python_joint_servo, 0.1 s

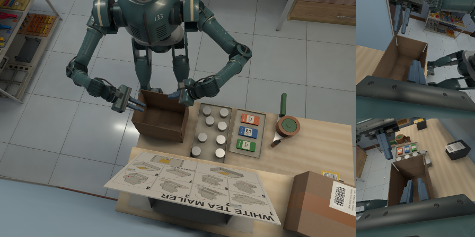R joints 69 27 -46 91 -88 75 -24, 528 -10 282, 15 77 -61, 98 -20 -1, 13. L joints 75 45 -54 89 -57 85 -54, 478 122 288, -13 -79 -60, -99 16 0, 0. Torso joints 348. Base. Camera 947 227 1228, -36 -7 -93, -2 100 -7
right.servo_j([1.207, 0.475, -0.808, 1.593, -1.541, 1.310, -0.419])
right.gripper.move(0.013)
left.servo_j([1.307, 0.789, -0.944, 1.548, -1.001, 1.476, -0.936])
left.gripper.move(0.000)
torso.move(0.348)
base.move(0.000, 0.000, 0.000)

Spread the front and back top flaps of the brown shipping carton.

right.servo_j([1.269, 0.357, -0.943, 1.459, -1.651, 1.347, -0.393])
right.gripper.move(0.008)
left.servo_j([1.311, 0.761, -1.040, 1.684, -1.161, 1.419, -0.812])
